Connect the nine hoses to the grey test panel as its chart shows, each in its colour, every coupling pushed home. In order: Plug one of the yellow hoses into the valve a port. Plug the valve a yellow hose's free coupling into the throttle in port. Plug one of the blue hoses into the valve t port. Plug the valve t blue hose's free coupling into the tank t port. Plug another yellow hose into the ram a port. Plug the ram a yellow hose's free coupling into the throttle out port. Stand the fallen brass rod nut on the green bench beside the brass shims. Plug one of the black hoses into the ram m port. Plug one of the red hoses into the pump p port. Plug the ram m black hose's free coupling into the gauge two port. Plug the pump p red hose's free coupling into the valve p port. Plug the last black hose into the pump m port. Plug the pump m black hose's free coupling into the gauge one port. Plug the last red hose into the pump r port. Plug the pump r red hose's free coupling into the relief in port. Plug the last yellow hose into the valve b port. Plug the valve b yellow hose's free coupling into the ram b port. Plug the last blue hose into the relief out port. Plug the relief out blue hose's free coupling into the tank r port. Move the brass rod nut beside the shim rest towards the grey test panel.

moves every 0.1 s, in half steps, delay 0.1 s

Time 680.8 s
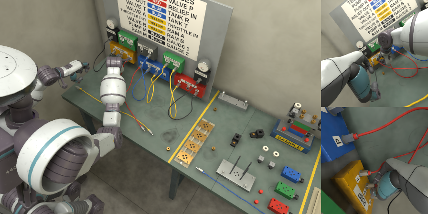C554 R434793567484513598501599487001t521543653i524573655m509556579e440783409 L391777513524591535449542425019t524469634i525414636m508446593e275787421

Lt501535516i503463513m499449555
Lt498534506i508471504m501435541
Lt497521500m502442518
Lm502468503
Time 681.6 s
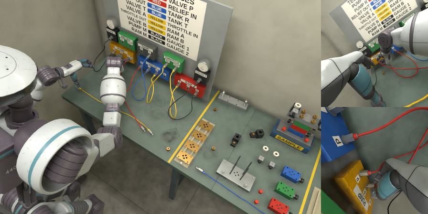C554 R434793567484513598501599487001t521543653i524573655m509556579e440783409 L391777513524591535449542425119t522513652i533370654m509370655e275787421

R500498498498500502500t501506498i501493497m500499506 Lt500489501i500507501m500507500
Rt500494500i499506499m500499511 Lt500488501i500510501m500510500
R500500498500500500500t501490501i499510500m500499511 Lt500490500i500510500m500510500
Rt501490500i499511500m500500508 Lt500491500i500509500m500511500
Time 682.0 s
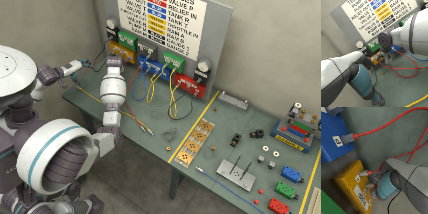C554 R434793567484514598500599486002t521541653i524574654m509554585e440783409 L391777513524591535449542425104t522502654i533378655m509377655e275787421

Rt500494500i499509500 Lt500491500i500510500m500511500
R502498488t500498500i499506500m500501504 L500500502499496496500t500491500i500510500m500511500
R505494467 L503500506496492490500t500491500i500510500m500511500
R505486442501492496500i500501500m500500501e531528454 L505498507493486483500t500492500i500509500m500511500
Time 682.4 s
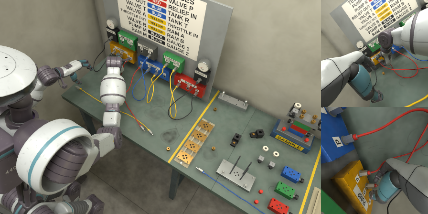C554 R434793566484514598500599486017t522532653i523586654m509554593e440783408 L391777513524591535450543424079t522490654i533391655m509391655e275788420

R498474427503482491500i500499500m500500499e574524446 L506496509492480477500t500492500i500510500m500511500
R489468421502474488500i500498501e599512446 L508498511490476473500t500492500i500510500m500511500
R484464424500468486500i500498501e589504451 L508500513490474473500t500492500i500511500m500511500
R480462428501464484500i500497500e572500458 L506500513490474473500t500491500i500506500m500505500
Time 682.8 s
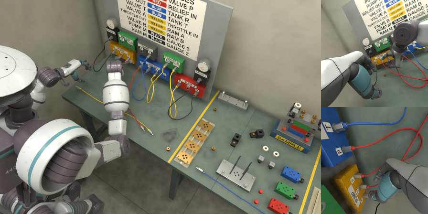C554 R433789554477514596506599487018t522532653i523587654m509555594e452788398 L392776515533588533465544418059t522482654i533402655m509403655e285795412

R478464429501462484500e563500462 L504502514490474473500t500497499i500506499m500504499
R488462423502464486500e566498459 L506500513491474471500t500496499
R505462416500464486500i500499500 L508500511491474471500t500499499e572526456
R526464413500466486500 L510500511490476473500t500493499i500504500m500504500e543514475
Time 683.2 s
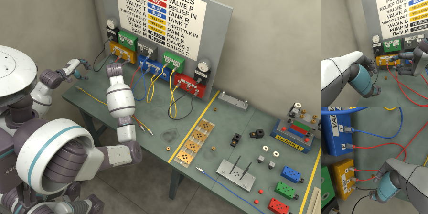C554 R429780535454518587522597492017t522532653i523584655m509555593e467789389 L394776518546582534494541409041t522473653i533412654m509412654e301803402

R545468414500472488500 L510500513490476473500t500499500i500501500m500501500e519504493
R555472416500474490500 L508500513492474473500t500497500i500501500m500501500e508502499
R560476417500476490500 L506502511492474473500t500501500i500499500m500499500e508504501
R562474417502476489500 L508500511490474473500t500501500e511504504
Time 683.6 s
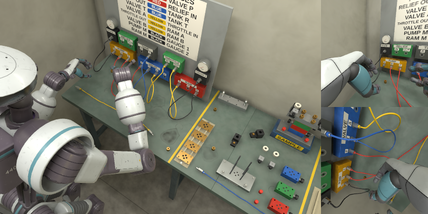C554 R436774516439523576532595497016t522532653i523583655m509555593e483786377 L396776521556574538519533408035t522470653i533414654m509414654e307805399

R564472417502476489500 L510500511489474471500e511502508
R564472417500478490500 L510500511489476471500i500499500e511502508
R562476417499478492500 L508502511490476473500e512502510
R562474417501476492500 L510500511490474473500e513502516
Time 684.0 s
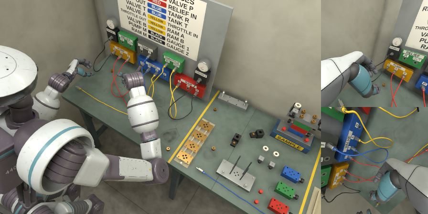C554 R450769498430527566539592504016t522532653i523583655m509555593e498781362 L398775523563564544541520411037t522470653i533414654m509414654e309805400

R564474417500476490500 L510500511490474473500e511500518
R562474419500478490500 L510502511490474473500e509500521
R560474421501478492500 L510502511490474473500e521504517
R550480433501482492500 L510502513490474473500e531506513
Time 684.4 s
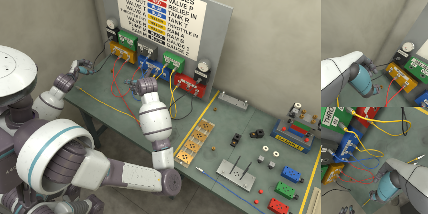C554 R462763480423532555545589511016t522532653i523583655m509555593e511773346 L400775526566554552560503420037t522471653i533413654m509414654e311805404

R537484452499486494500 L512500512490476473500e526504520
R522490472 L512500514489476471500e515500532
R509498491500496500500 L513504518489476471500e511498541
L518502523489480469500e524500537
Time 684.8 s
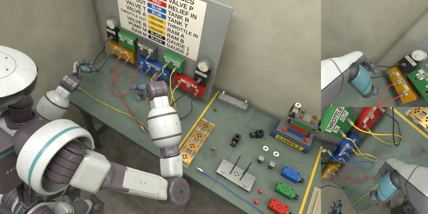C554 R471760468419535547547587516016t522532653i523583655m509555593e517767336 L403775529566544561572483433037t522471653i533413654m509413654e316806408

L523500531489482469500e526498538
L526502536489484467500e534498535
L529502542488486465500e539498530
L534508545488488465500e532498537
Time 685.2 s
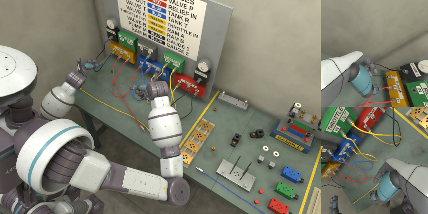C554 R471760468419535546547587516016t522532653i523583655m509555593e517766336 L407774534566534567575464444037t522471653i533413654m509414654e322806416

L537508551491490467500e538496536
L541522556492490473500e550500522
L546536557495492479500e555500515
L547548553496496486500e545498515
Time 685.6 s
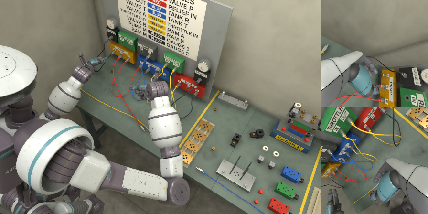C554 R470760468419535546547587516016t522532653i523583655m509555593e517767336 L415776547567521571566440455037t522471653i533413654m509413654e331805423

L542552548e535496517
L535544539e529496516
L527540530e522496513
L519526519e513498508
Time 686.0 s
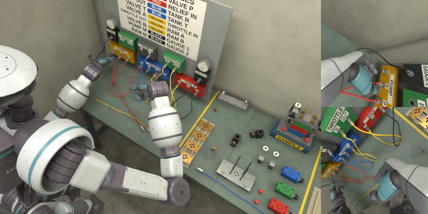C554 R471760468419535546547587516016t522532653i523583655m509555593e517767336 L423785557567518572563435457037t522471653i533413654m509413654e339805426

hold
hold
hold
hold
